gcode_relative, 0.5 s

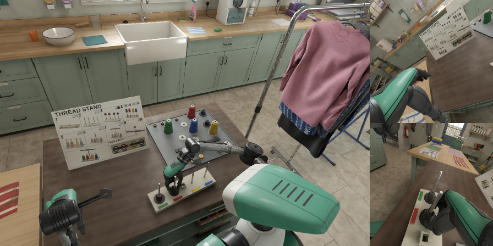R 447 120 50, -35 11 -93, 26 97 2, 13, tips 16 27 124, 15 64 125, 7 45 63, -10 42 56, -22 42 51. L 416 503 295, 0 0 -100, -100 0 0, 96, tips 15 12 123, 21 -106 124, 4 -106 125, -13 -107 122, -28 -104 102. Base. Camera 16 449 975, 57 -46 -68, -57 -82 8

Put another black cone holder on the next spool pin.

T1 G91 G1 X0.2 Y0.0 Z-4.3 A0.0 B0.0 C0.0 S17.9
T1 M100 (thumb) 0.4 -14.7 2.5
T1 M100 (index) -1.6 13.4 3.7
